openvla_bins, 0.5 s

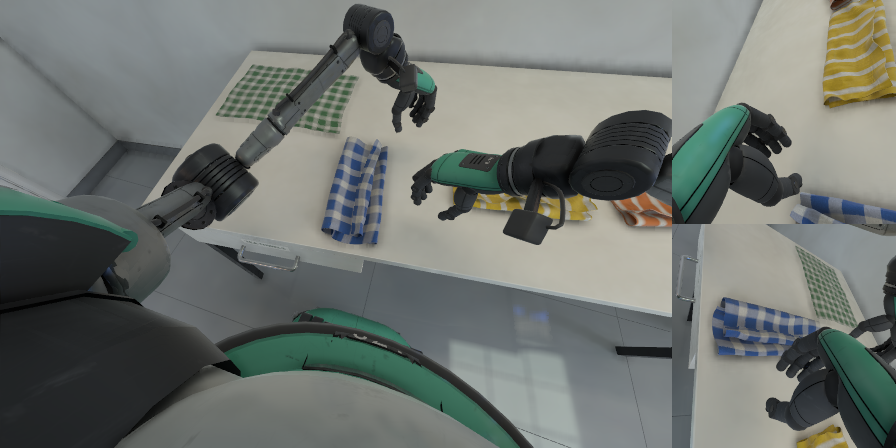R 174 -33 407, 1 44 90, -71 -63 32, 34, tips 15 22 124, 21 71 126, 4 71 125, -13 72 121, -28 74 109. L 167 -230 512, 8 45 89, -93 35 -9, 34, tips 15 -23 124, 21 -71 125, 4 -71 125, -12 -72 122, -27 -74 109. Base. Head 17 54. Camera 1256, -4 -46 -89

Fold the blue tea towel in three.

128 128 128 128 128 128 90 128 128 128 128 128 128 128 128 128 128 128 128 128 128 128 109 125 141 129 135 144 89 128 128 128 128 128 128 128 128 128 128 128 128 128 128 128 128 128 128 128 128
